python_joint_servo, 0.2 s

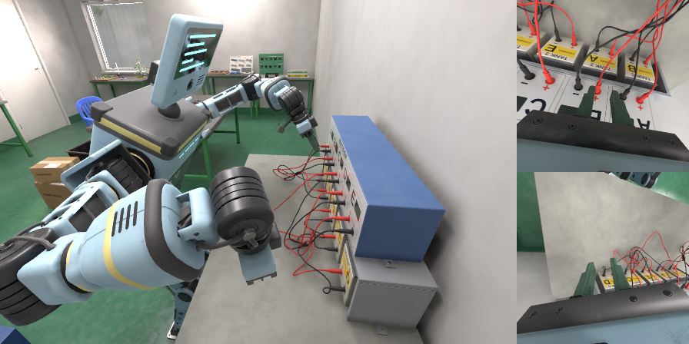R joints 147 73 -99 90 117 -99 0, 477 -430 1065, 3 34 -94, -38 87 30, 28. L joints 143 33 -102 96 83 -74 65, 624 149 1053, 52 -1 -86, 0 100 -2, 28. Torso joints 378. Base. Camera 529 -728 1444, -13 85 -51, 99 14 -3
right.servo_j([2.563, 1.272, -1.724, 1.574, 2.035, -1.728, 0.002])
right.gripper.move(0.028)
left.servo_j([2.498, 0.572, -1.779, 1.674, 1.441, -1.297, 1.138])
left.gripper.move(0.028)
torso.move(0.378)
base.move(0.000, 0.000, 0.000)

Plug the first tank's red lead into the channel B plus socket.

right.servo_j([2.562, 1.271, -1.724, 1.574, 2.034, -1.727, 0.002])
left.servo_j([2.573, 0.698, -1.767, 1.906, 1.469, -1.358, 1.230])
